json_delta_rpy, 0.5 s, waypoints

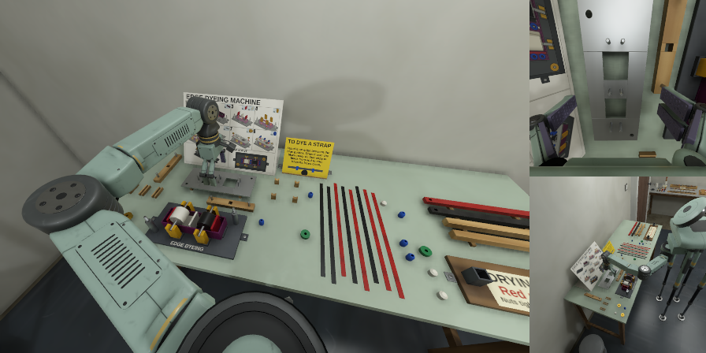R 776 88 69, -1 0 -100, -94 34 1, 120. Base. Camera 238 -12 552, 71 -11 -70, -15 -99 0

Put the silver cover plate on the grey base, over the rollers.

{"arm": {"position": {"x": 7.1, "y": -0.1, "z": -12.0}, "rotation": {"roll": 0.1, "pitch": -0.7, "yaw": 0.0}}, "base": {"forward": 0.0, "left": -0.1, "turn_left": 0.0}}
